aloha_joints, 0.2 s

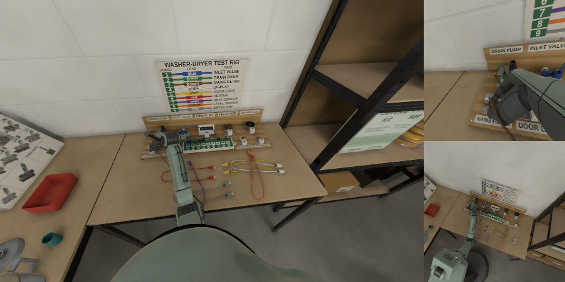R joints -2 27 95 21 -77 39, 752 157 878, 9 67 -73, 96 -27 -12, 4, tips 19 41 148, 21 74 149, 9 54 75, -13 52 67. Torso joints 535. Base. Head -17 46. Camera 107 -23 1516, 67 -20 -72, -29 -96 0
[-0.043, 0.468, 1.650, 0.364, -1.346, 0.678, 0.04, 0.019, 0.041, 0.148, 0.021, 0.074, 0.149, 0.009, 0.054, 0.075, -0.013, 0.052, 0.067, 0.535, 0.000, 0.000, 0.000, -0.296, 0.800]

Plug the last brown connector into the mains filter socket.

[-0.042, 0.468, 1.651, 0.365, -1.346, 0.678, 0.05, 0.019, 0.039, 0.148, 0.020, 0.075, 0.150, 0.009, 0.052, 0.078, -0.013, 0.050, 0.071, 0.535, 0.000, 0.000, 0.000, -0.296, 0.801]
